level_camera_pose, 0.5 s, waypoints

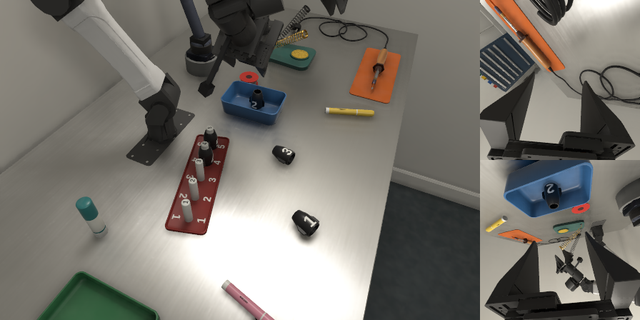R 23 387 632, 33 72 61, -87 -2 49, 75. L 301 409 999, 55 77 -31, -13 45 89, 75. Camera 528, 1 74 67, 100 -1 0
R506597408533572561413498549075 L575602500555577469487545589075

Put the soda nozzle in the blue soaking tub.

done
